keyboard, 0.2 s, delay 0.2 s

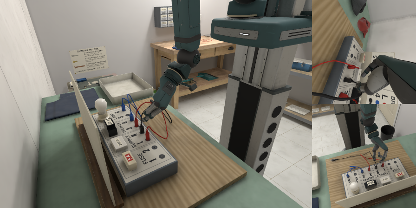R -46 321 527, -66 74 12, -18 0 -98, 11, tips 15 29 124, 15 65 125, 7 44 73. Camera 461, -2 47 88, 100 5 0

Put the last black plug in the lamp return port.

> d7 r13 s1 q1
